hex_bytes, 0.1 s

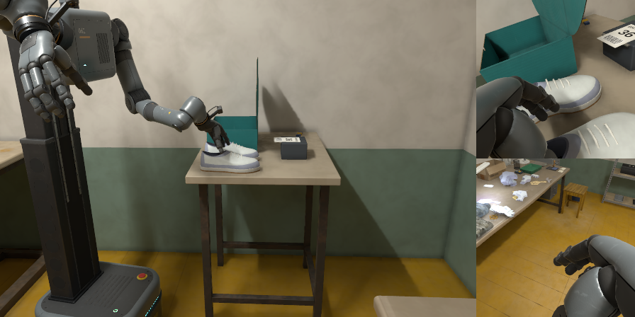R -304 104 703, 48 87 10, 2 10 -99, 96, tips 17 -13 122, 29 106 123, 6 107 125, -18 107 121. L -66 419 1444, 37 93 -4, -12 0 -99, 86, tips 17 4 123, 28 -98 125, 6 -98 125, -17 -98 121. Base. Camera 1318, 0 31 95, 100 1 0

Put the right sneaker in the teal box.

8008008008008008000008008008008008008008008008008008008008078008AB80080080028C7FF7D38047FF81A80980080080080281E800800800800
